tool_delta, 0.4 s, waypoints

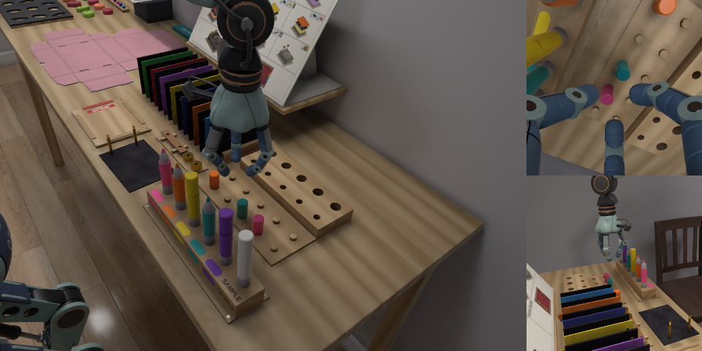R -18 426 532, -1 100 -1, 80 2 59, 32, tips 0 -24 146, 20 12 147, -21 12 147. Base. Camera 559, 4 64 76, 100 -6 0

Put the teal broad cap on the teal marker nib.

R498516566499500500501t500500500i501500500m501500500 B500500500
